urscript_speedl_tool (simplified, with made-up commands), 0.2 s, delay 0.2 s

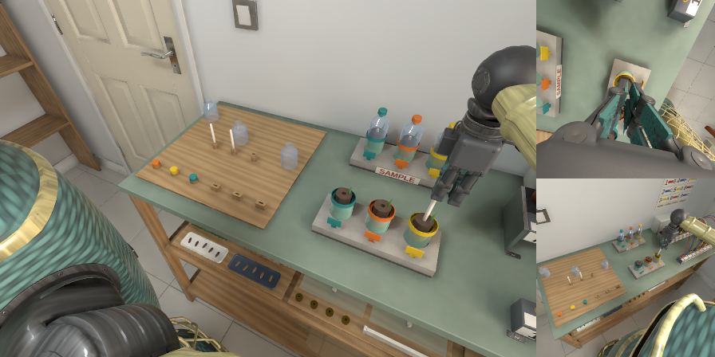R 327 436 387, 1 100 0, -47 1 -88, 6. Camera 627, -3 70 71, 100 5 0

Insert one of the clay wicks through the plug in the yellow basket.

speedl(in_tool([-0.005, 0.002, 0.129, 0.00, 0.00, 0.00]), a=5)
rq_move(246)
